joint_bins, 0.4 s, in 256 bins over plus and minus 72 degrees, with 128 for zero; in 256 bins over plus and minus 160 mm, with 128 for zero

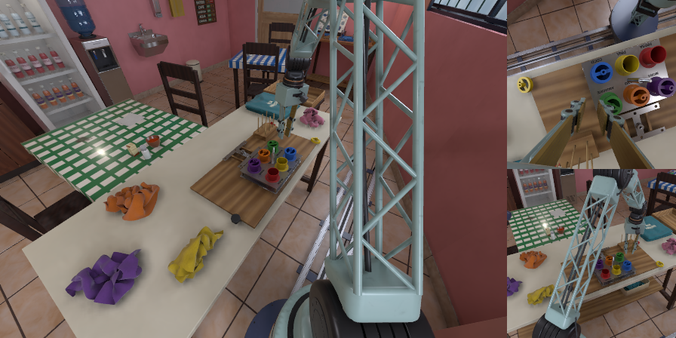R joints 22 38 97 3 47 -32, 769 -279 139, -2 5 -100, -14 99 5, 30. Torso joints 67. Base. Head -22 44. Camera 56 179 700, 66 -27 -70, -38 -93 0

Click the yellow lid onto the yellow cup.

140 137 112 134 141 103 44 128 128 128 128 128 128
